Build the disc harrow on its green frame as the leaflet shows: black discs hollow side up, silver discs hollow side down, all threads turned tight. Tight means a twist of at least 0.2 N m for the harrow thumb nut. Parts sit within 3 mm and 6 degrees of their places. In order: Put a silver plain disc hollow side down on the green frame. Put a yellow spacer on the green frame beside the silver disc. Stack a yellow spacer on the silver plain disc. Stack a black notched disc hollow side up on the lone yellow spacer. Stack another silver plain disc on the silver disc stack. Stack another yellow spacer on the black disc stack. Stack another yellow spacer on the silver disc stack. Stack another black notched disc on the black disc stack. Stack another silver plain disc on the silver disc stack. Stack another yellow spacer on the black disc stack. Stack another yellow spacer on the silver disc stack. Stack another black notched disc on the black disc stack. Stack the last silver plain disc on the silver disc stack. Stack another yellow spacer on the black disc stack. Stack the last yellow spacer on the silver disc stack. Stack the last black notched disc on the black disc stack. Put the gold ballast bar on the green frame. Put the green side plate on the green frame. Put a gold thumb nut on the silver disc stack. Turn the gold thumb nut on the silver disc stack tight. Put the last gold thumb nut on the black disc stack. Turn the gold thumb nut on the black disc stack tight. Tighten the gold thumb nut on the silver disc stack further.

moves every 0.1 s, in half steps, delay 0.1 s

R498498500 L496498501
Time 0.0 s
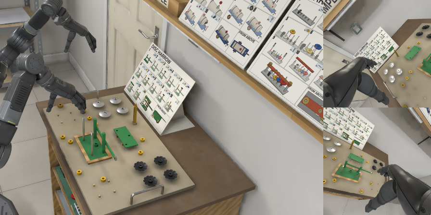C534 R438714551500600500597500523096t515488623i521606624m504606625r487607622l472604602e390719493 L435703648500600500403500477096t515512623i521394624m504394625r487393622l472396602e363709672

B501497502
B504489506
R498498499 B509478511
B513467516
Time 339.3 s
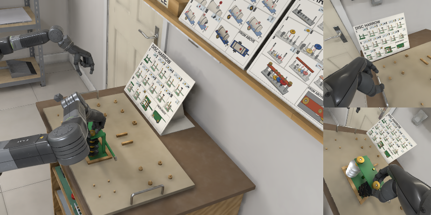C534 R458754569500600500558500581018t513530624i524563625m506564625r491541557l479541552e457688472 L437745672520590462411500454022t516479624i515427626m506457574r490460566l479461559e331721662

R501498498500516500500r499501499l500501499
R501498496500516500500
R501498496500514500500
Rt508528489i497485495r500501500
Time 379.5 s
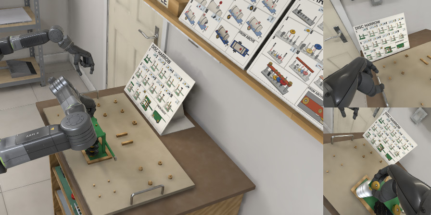C534 R447754593500600501572500570021t512528624i526563626m505564625r490543556l478542551e458699501 L437745672520590462411500454022t516479624i515427626m506457574r490460566l479461559e331721662

Rt501498500i500502500m500502500
Rt501495500i500507500m500506500r500499502l500499501
Rt502495500i499510499m500506500r500497503
Ri498509499m501504500r500498506l501498505
R500498498t501499500m501501500r500499504l501499504
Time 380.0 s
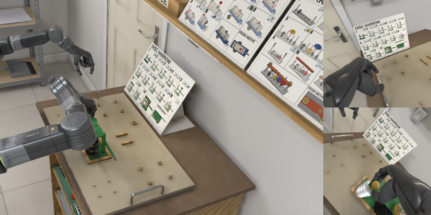C534 R447754593500600500572500570031t513523624i525569626m505570625r490541557l478541551e458699501 L437745672520590462411500454022t516479624i515427626m506457574r490460566l479461559e331721662

Ri499499500r500500503l501498504
R497498497500498500500t501501500r500500502l500499504
R497498497500492500500i500497500r500500502l500500504
R500498498500468500500r500500502
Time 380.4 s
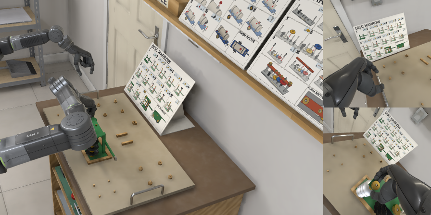C534 R446754593500600500571500571034t515523624i524572625m506571625r490540563l479539557e458699501 L437745672520590462411500454022t516479624i515427626m506457574r490460566l479461559e331721662

R500498498500444500500r500500502
R501498496502434500500r500500502e511516462
R501498496502438501500r500500502
R500496498502460500500
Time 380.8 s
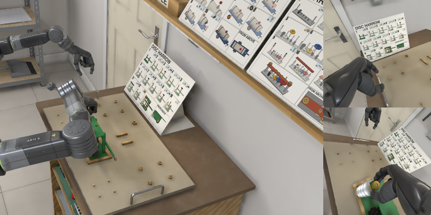C534 R446754593500600500543500590033t515523624i524571625m506570625r490540565l478539559e460702494 L437745672520590462411500454022t516479624i515427626m506457574r490460566l479461559e331721662

hold
R500498498500498500500
hold
R499498496
